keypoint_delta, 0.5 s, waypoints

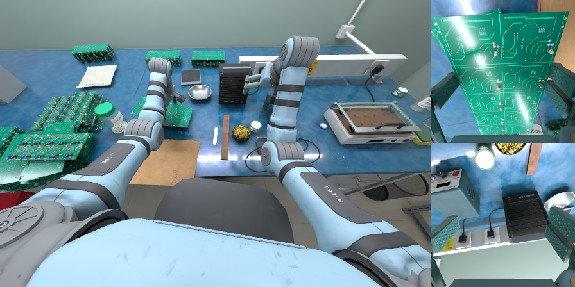R 179 355 465, -2 84 54, -98 -11 14, 120. L -224 496 497, -17 98 9, -31 4 -95, 118. Camera 609, 0 84 54, 100 0 0

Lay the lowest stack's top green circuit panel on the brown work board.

R500499499504501500495500502 L453520420470503583572491480
